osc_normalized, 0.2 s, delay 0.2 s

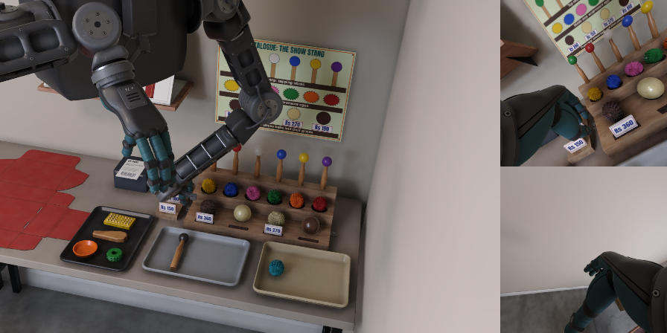R 422 -201 668, 0 0 -100, 100 0 0, 96, tips 15 -12 123, 21 106 124, 4 106 125, -13 107 122. L -87 271 107, -16 26 -95, 58 -76 -30, 14, tips 14 -38 124, 22 -68 126, 4 -67 126, -10 -40 66. Base. Camera 1092 -641 1170, -60 60 -53, 68 73 7

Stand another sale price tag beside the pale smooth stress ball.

[0.000, 0.000, 0.000, 0.000, 0.000, 0.000, -1.00, 0.000, 0.000, 0.000, 0.000, 0.000, 0.000, 0.000, 0.000, 0.000, 0.000, 0.000, 0.000, -0.121, -0.044, -0.062, 0.013, 0.012, 0.006, 0.70, 0.000, 0.000, 0.000, 0.000, 0.000, 0.000, 0.000, 0.000, 0.000, 0.000, 0.000, 0.000, 0.000, 0.000, 0.000]
